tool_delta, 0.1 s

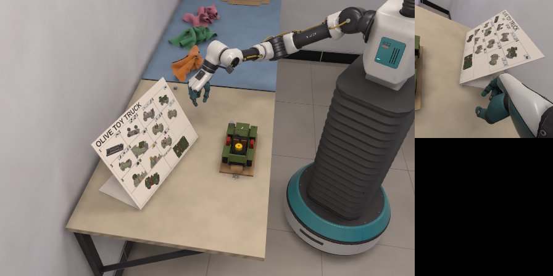R -37 974 1218, 1 100 -2, -80 0 -60, 16, tips 15 26 124, 15 68 126, 6 44 74, -10 40 66, -21 39 60. Base. Camera 1877, -1 70 72, 100 1 0

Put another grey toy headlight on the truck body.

R500501500500500500499t500500500i500500500m500500500r500500500l500500500 B543504443
